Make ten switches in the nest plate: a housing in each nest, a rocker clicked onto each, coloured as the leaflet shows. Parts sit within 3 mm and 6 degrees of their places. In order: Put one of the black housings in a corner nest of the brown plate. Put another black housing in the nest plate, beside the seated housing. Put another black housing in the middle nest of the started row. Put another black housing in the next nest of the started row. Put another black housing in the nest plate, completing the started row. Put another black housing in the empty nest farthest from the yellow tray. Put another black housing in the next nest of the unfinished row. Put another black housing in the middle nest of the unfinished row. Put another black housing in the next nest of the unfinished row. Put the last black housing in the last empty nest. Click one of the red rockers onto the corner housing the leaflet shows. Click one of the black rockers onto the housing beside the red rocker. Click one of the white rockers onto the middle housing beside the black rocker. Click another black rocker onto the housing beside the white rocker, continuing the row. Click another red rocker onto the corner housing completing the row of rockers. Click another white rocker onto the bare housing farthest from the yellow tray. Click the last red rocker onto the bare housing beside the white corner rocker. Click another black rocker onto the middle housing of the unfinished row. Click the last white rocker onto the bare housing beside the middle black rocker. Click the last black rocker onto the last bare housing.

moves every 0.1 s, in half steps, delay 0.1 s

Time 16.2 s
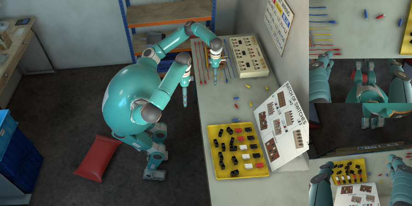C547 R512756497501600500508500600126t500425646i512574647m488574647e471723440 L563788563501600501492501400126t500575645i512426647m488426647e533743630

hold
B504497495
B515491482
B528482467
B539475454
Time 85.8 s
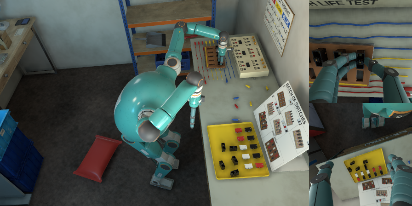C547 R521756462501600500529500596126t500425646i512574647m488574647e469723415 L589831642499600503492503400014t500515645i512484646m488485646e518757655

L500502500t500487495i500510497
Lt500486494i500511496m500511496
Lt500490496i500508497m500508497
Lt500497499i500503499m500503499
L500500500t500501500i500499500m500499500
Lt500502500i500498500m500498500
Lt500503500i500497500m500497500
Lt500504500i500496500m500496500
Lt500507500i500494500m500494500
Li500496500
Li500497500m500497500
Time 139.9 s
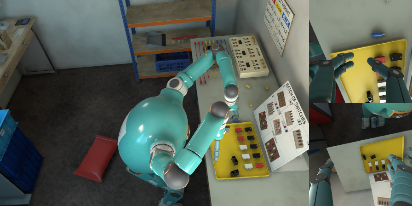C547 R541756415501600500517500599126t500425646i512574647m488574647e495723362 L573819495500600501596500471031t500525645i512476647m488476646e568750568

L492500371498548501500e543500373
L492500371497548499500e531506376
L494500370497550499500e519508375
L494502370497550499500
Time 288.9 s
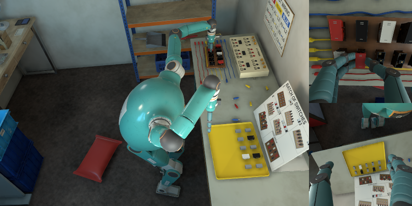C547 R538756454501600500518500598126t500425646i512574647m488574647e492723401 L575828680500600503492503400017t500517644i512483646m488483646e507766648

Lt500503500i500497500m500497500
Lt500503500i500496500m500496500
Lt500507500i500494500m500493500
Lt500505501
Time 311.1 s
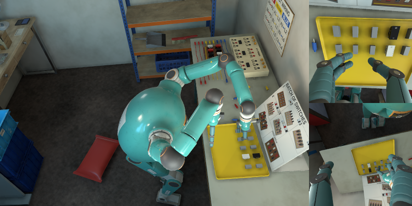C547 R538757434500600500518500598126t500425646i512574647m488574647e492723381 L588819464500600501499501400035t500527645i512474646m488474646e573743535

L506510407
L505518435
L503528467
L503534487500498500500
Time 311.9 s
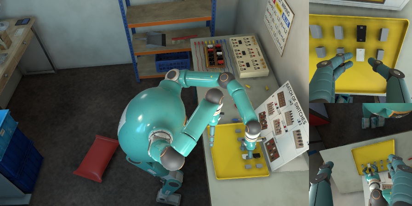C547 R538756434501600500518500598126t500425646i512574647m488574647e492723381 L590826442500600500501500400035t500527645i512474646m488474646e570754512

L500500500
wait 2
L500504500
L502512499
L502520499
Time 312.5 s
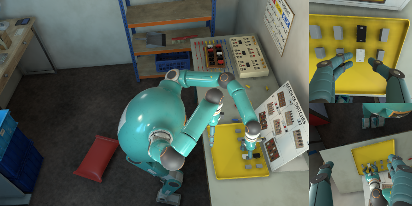C547 R538756434501600500518500598126t500425646i512574647m488574647e492723381 L590827442500600500501500400035t500527645i512474646m488474646e570754512

L502522499
L500522500
L500518500t500496500i500504500m500503500
L500514500m500504500
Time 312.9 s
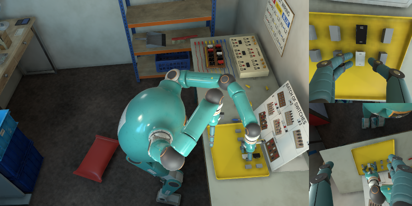C547 R538756434501600500518500598126t500425646i512574647m488574647e492723381 L590832442500600500501500400035t500526645i512474646m488475646e571757512

L500510500t500496500i500504500
Lt500496500i500504500m500504500
Lt500496500i500504500m500504500
Li500504500m500504500
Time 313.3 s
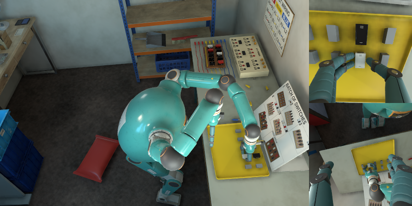C547 R538756434501600500518500598126t500425646i512574647m488574647e492723381 L590834442500600500501500400026t500521645i512479646m488479646e571758512

Lt500493498i500505499m500505499
Lt500499500i500502500m500502500
L500492500t500493498i500505499m500505499
L500482500t500486495i500511497m500510497
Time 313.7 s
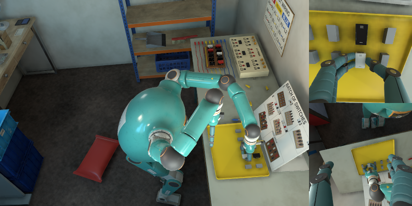C547 R538756434501600500518500598126t500425646i512574647m488574647e492723381 L590833442500600500500500400021t500519645i512481646m488481646e571758512

L500468500t500483493i500512495m500512495
L500460500t500487494i500510496m500510496
L500456500t500489496i500509497m500509497
L500456500t500491497i500508498m500508498
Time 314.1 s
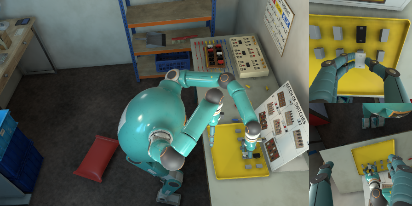C547 R538756434501600500518500598126t500425646i512574647m488574647e492723381 L590826442500600500500500400018t500517645i512482646m488482646e570755512

L502464499e490476503
L500478500
L500490500t500491497i500507498m500507498
L500498500t500492497i500506498m500506498
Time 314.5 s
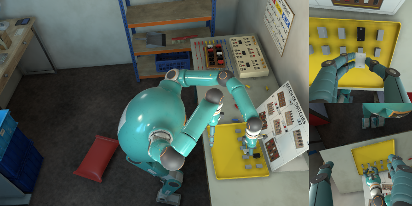C547 R538756434501600500518500598126t500425646i512574647m488574647e492723381 L590820442500600500501500400019t500518645i512482646m488482646e569750512

Lt500493498m500505499
Lt500494498i500505498
Lt500492497i500507498m500507498
L499500507t500482492i500514495m500514495
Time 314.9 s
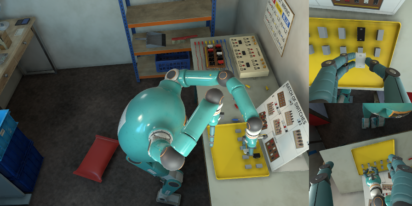C547 R538756434501600500518500598126t500425646i512574647m488574647e492723381 L590820442500600500501500400019t500518645i512482646m488482647e569750512

L499500521t500472486i500522491m500522491
L499500550502502499500t500471484i500523490m500523489
L494500580i500524489m500524489
L491498606504500500500
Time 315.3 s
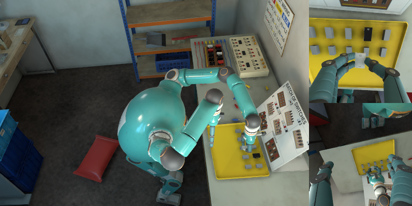C547 R538756433501600500518500598126t500425646i512574647m488574647e492723381 L590820449500600501500501400017t500516644i512482646m488483646e570748518

L491498624506500499500t500472485
L491500628507502501500
L491500628507502501500e499476608
L491500631507502501500e489474609
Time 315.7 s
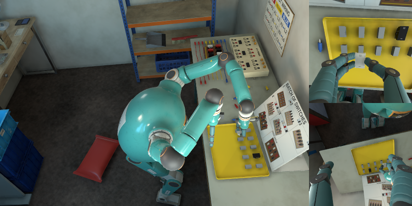C547 R538756434501600500518500598126t500425646i512574647m488574647e492723381 L588820475501600504499504400017t500516644i512482646m488483646e574742540

L491500631507502501500
L492500630507500501500
L492500630507500501500
L491500628507502501500e463500607
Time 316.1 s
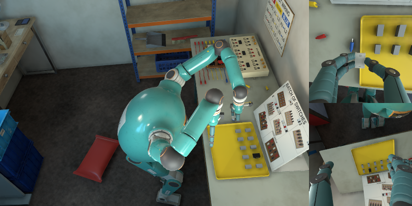C547 R538756434501600500518500598126t500425646i512574647m488574647e492723381 L586820504501600509498509400017t500516644i512482646m488483646e570738565

L490500629507502501500e454504607
L489498627507502501500e448512605
L491500628507502501500e441520604
L492500630507502501500e432526600
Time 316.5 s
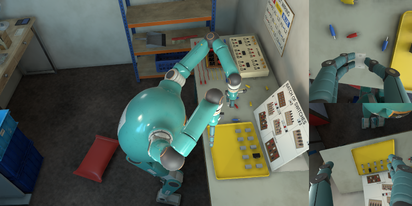C547 R538756434501600500518500598126t500425646i512574647m488574647e492723381 L583820531501599513497513401017t500516644i512482646m488483646e560740588

L491500631507500501500e425534595
L490500629507500501500
L491500626506502499500
L491500628507502501500
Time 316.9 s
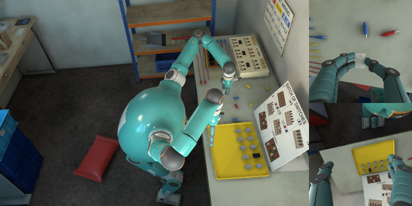C547 R538756434501600500518500598126t500425646i512574647m488574647e492723381 L581820559501599516496517401017t500516644i512482646m488483646e544747610

L491500631509502500500
L491500631
L491500631506500499500
L492498630509502500500
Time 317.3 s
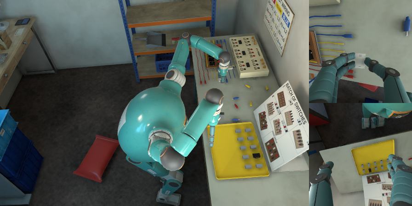C547 R538756434501600500518500598126t500425646i512574647m488574647e492723381 L579820591502598521495521402017t500516644i512482646m488483646e520762625

L492498630509502500500
L491500628507502501500
L490500629506502499500e444526509
L492500630508502498500e454524506
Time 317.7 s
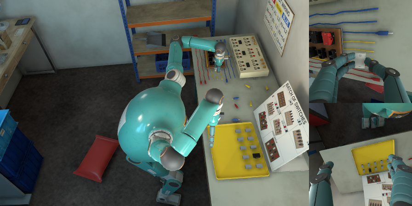C547 R538756434501600500518500598126t500425646i512574647m488574647e492723381 L577820615501597525494525403017t500516644i512482646m488483646e509766628

L491500628508500498500e465514502
L492500625507500501500e471510501
L492498616506502499500e482506500
L496500589506502499500e491500500
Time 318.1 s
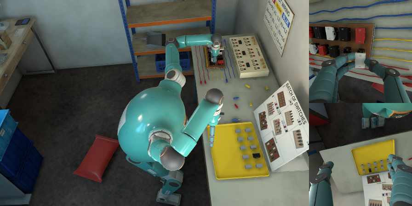C547 R538756434501600500518500598126t500425646i512574647m488574647e492723381 L575820642502596529493529404017t500516644i512482646m488483646e500770629

L497504560e496502500
L499510530e500500500
L499520512
L501518502502500499500
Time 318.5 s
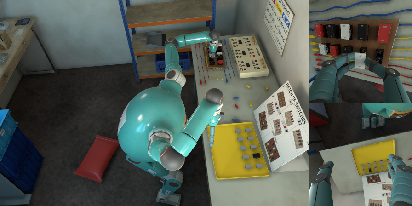C547 R538757434500600500518500598126t500425646i512574647m488574647e492723381 L574821654502595530493531405017t500516644i512482646m488483646e499770629

L502512499
hold
hold
hold
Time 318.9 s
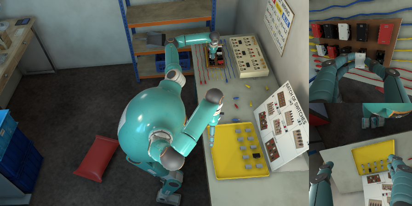C547 R538756434501600500518500598126t500425646i512574647m488574647e492723381 L574824654502595531493531405017t500516644i512482646m488483646e499770629

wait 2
L499504498
L497508499500502500500
L497510499t500473486m500525488
L498508501
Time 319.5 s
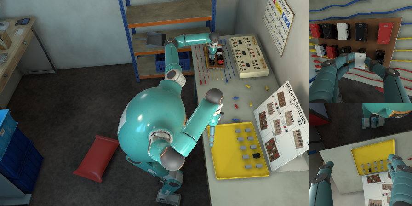C547 R538756434501600500518500598126t500425646i512574647m488574647e492723381 L574825653502595531492531405017t500516644i512482646m488483646e498770629

L500506500
L500506500
L500504500
L499500503
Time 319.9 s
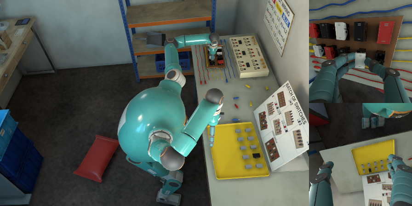C547 R538756434501600500518500598126t500425646i512574647m488574647e492723381 L574826653502595531492531405017t500516644i512482646m488483646e498770629

L500500504494500501500
L501500506487500502500
L502500508480500501500
L500500509474500502500e516506501
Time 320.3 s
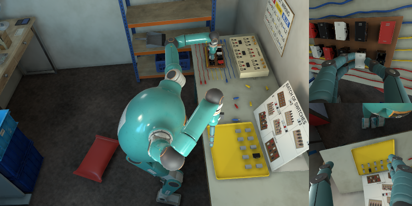C547 R538756434501600500518500598126t500425646i512574647m488574647e492723381 L574826654502597525492525404017t500516644i512482646m488483646e499770629

L501502506474500502500
L503504505476500501500
L499506503483500502500
L498506501491500500500
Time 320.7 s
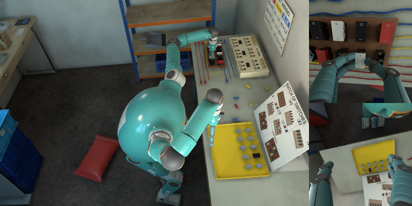C547 R538756434501600500518500598126t500425646i512574647m488574647e492723381 L574827655500600507492507401017t500516644i512482646m488483646e503771629

L500504500
hold
hold
hold
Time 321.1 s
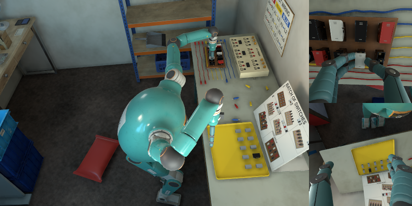C547 R538756434501600500518500598126t500425646i512574647m488574647e492723381 L574828655500600504491504400017t500516644i512482646m488483646e503771629

L500508500
L500514500
L500516500
L500520500
L500522500
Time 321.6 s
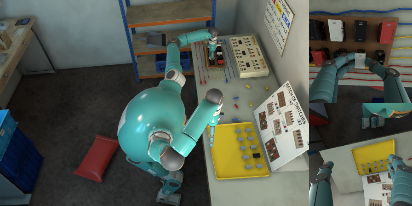C547 R538756433501600500518500598126t500425646i512574647m488574647e492723381 L574829655501600505491505400017t500516644i512482646m488483646e503770629

Lt500472484i500523490m500523490
L500512500
L500504500
L501498502498500501500
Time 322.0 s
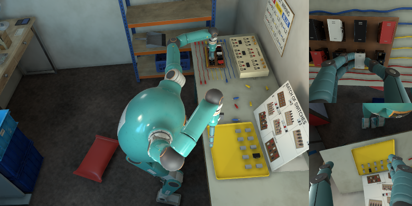C547 R538757433501600500518500598126t500425646i512574647m488574647e492723381 L574829655501600505491505400017t500516644i512482646m488482646e503770629

L500492500
L500488500
L500490500
L500494500
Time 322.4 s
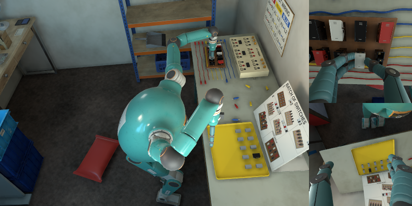C547 R538756434501600500518500598126t500425646i512574647m488574647e492723381 L574827655500600504491504400017t500516644i512482646m488482646e503770628

hold
hold
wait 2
L500504500e503506501
L500508500t500479490i500518493m500518493e503506501
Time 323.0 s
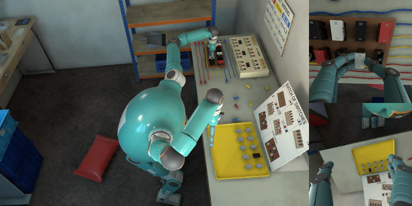C547 R538756434501600500518500598126t500425646i512574647m488574647e492723381 L574827655500600504491504400017t500516644i512482646m488482646e503770628

L500510500t500492497i500507498m500506498e498508501
L500508500t500501500i500499500m500499500e498504501
Lt500502500i500498500m500498500
Lt500503500i500497500m500497500
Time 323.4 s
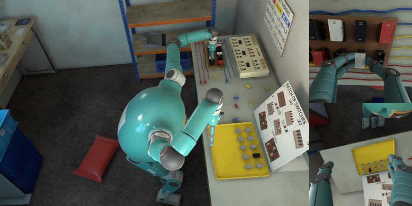C547 R538756434501600500518500598126t500425646i512574647m488574647e492722381 L574829655500600504491504400021t500518644i512480646m488480646e503771629

Lt500503500i500496500m500496500
Lt500507500i500495500m500495500
Lt500506501
Lt500505501
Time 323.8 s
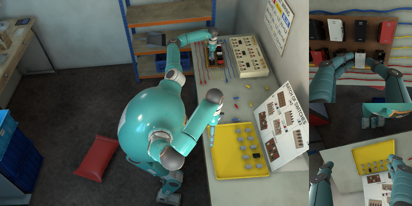C547 R538756434501600500518500598126t500425646i512574647m488574647e492723381 L574829655500600504491504400029t500523644i512476646m488476646e503771629

L500492500t500503501
L502480499i500499500m500499500
L502464495
L502452486500494500500t500501500
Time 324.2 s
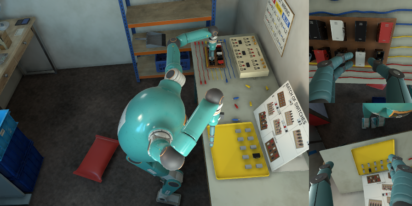C547 R538756434501600500518500598126t500425646i512574647m488574647e492723381 L574826655500600504492504400035t500526645i512474646m488475646e503771629

L507460461500482500500
L512478431500470500500e500506500
L514492401499458498500e497494499
L518498381497448499500e504484498
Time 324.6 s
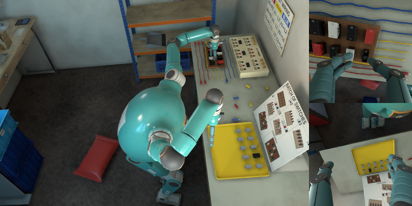C547 R538757434500600500518500598126t500425646i512574647m488574647e492723381 L576819644500600505508505400036t500527645i512474646m488474646e503770629

L518500369497444499500e517486498
L519500367497442499500e526490498
L518502369497440499500e534484496
L520502368497442499500e550478492
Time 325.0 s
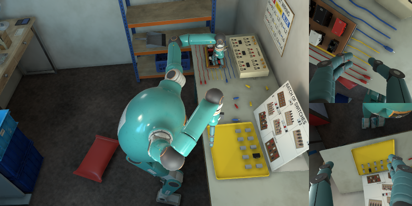C547 R538756434501600500518500598126t500425646i512574647m488574647e492723381 L580818613500600504552503415036t500527645i512474646m488474646e508766628

L519500367499442498500e557476489
L519498367498440496500
L518500369496440497500
L520500368497442499500
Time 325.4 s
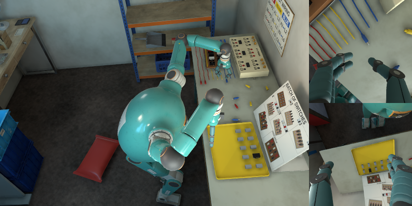C547 R538756434500600500518500598126t500425646i512574647m488574647e492723381 L584818588500600504580502440036t500527645i512474646m488474646e518762626

L518502369497442499500
L518500369497442499500e592458446
L518500369497440499500e593454432
L519498367499440498500
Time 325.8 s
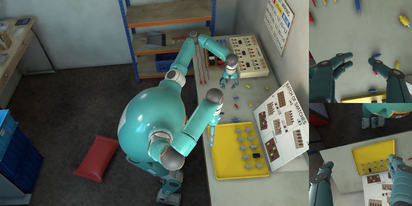C547 R538756434501600500518500598126t500425646i512574647m488574647e492723381 L588818560500600503598501478036t500527645i512474646m488474646e537753617

L518500369499442498500
L520500368497442499500
L518502369497442499500e575474396
L517500367499442498500e564470388
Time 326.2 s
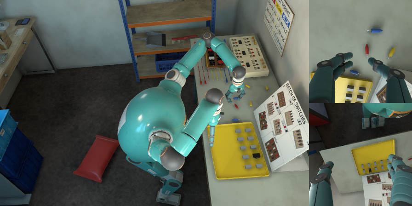C547 R538756434501600500518500598126t500425646i512574647m488574647e492723381 L592819531500600502598500521036t500527645i512474646m488474646e556745598

L518498369499442498500e553474385
L518500369497442499500
L518500369497442499500
L518500369499442498500
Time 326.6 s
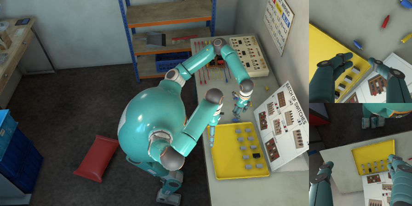C547 R538756434501600500518500598126t500425646i512574647m488574647e492723381 L596818500499600502577499564036t500527645i512474646m488474646e571740566

L518500369499442498500
L518500369497442499500
L518500369497444499500e498512373
L518502369499444498500e483514367
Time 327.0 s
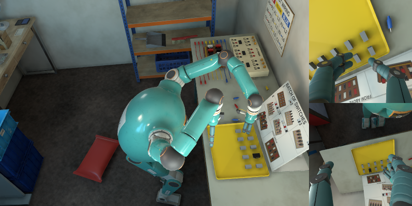C547 R538756434501600500518500598126t500425646i512574647m488574647e492723381 L600818475499600501547499588036t500527645i512474646m488474646e574742545

L518500372499444498500e475526364
L518502381499448498500
L515510407499458498500
L510520436499470498500
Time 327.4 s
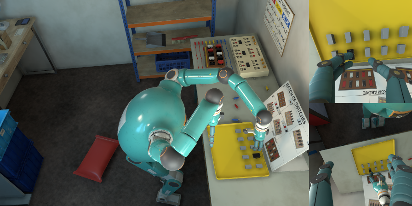C547 R538756434501600500518500598126t500425646i512574647m488574647e492723381 L603819448499600501510499599036t500527645i512474646m488474646e569748516

L506528468497484499500
L504534487
L504528498499500498500
L500518500
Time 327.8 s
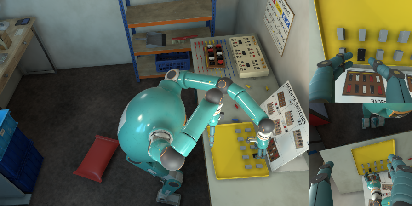C547 R538756434501600500518500598126t500425646i512574647m488574647e492723381 L604825442499600500500500600036t500527645i512474646m488474646e567757505

hold
hold
hold
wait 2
L501504502
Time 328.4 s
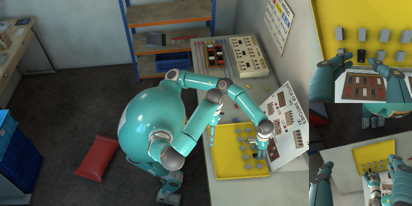C547 R538756434501600500518500598126t500425646i512574647m488574647e492723381 L604827442500600500500500600036t500527645i512474646m488474646e567757505

L500512504
L500518504
L500522504
L501522502
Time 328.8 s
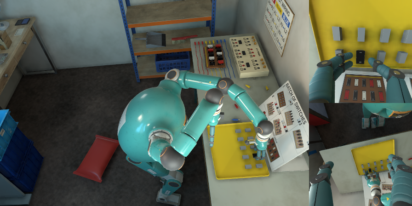C547 R538756434501600500518500598126t500425646i512574647m488574647e492723381 L605829443500600500500500600036t500527645i512474646m488474646e568758506

L500518500t500496500i500504500m500503500
L500514500t500495500m500504500
L500510500i500505500
L500506500t500495500i500505500m500504500
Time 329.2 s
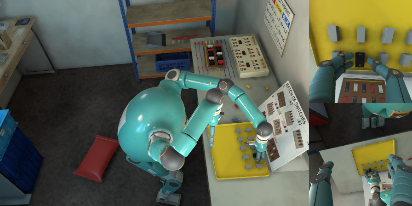C547 R538756434501600500518500598126t500425646i512574647m488574647e492723381 L605833443500600500500500600030t500524645i512477646m488477646e568760506

Lt500496500i500504500m500504500
Li500503500m500504500
Lt500494498i500505499m500505499
L500498500t500486495i500511497m500510497
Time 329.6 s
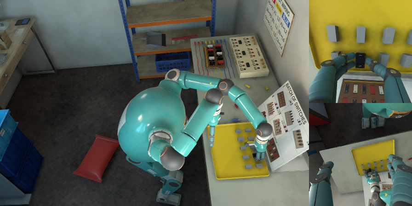C547 R538756434501600500518500598126t500425646i512574647m488574647e492723381 L605833443500600500500500600022t500520645i512481646m488481646e568760506

L500492500t500481492i500514495m500513495
L500482500t500485494i500512496m500511496
L500470500t500487495
L500460500t500489496i500510497m500509497
